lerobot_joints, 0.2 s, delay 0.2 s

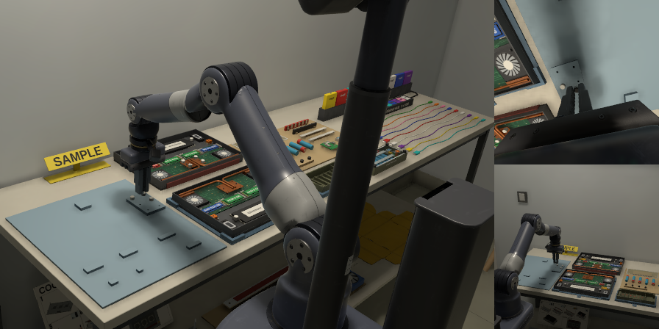R joints 3 59 53 0 68 -4, 658 -34 66, 1 0 -100, -1 100 0, 10. Torso joints 492. Base. Camera -409 768 809, 59 -67 -44, -71 -70 10
{"j1.pos": 3.3, "j2.pos": 58.5, "j3.pos": 53.3, "j4.pos": -0.1, "j5.pos": 67.7, "j6.pos": -3.6, "grip.pos": 9, "t1.pos": 491.8, "forward.pos": 0.0, "left.pos": 0.0, "turn_left.pos": 0.0}

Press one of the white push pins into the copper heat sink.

{"j1.pos": 11.2, "j2.pos": 53.0, "j3.pos": 58.6, "j4.pos": -0.1, "j5.pos": 67.9, "j6.pos": -11.5, "grip.pos": 5, "t1.pos": 491.7, "forward.pos": 0.0, "left.pos": 0.0, "turn_left.pos": 0.0}
